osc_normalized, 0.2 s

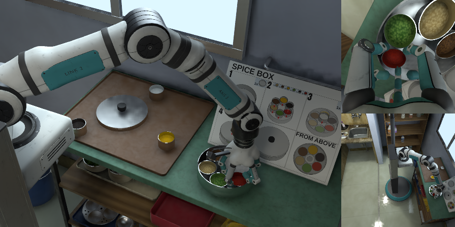R 448 -485 47, 0 0 -100, 97 -24 0, 51, tips 0 -44 146, 29 -10 147, 16 22 108, -17 24 147, -26 -8 108. Base. Camera -487 -674 1101, 69 31 -65, 41 -91 0

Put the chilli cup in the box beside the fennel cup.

[0.000, 0.000, 0.000, 0.000, 0.000, 0.000, 0.33, 0.000, -0.030, 0.002, 0.017, -0.001, 0.003, 0.000, 0.000, 0.000, -0.011, 0.014, 0.006, 0.000, 0.000, 0.000, 0.000, 0.000, 0.000]
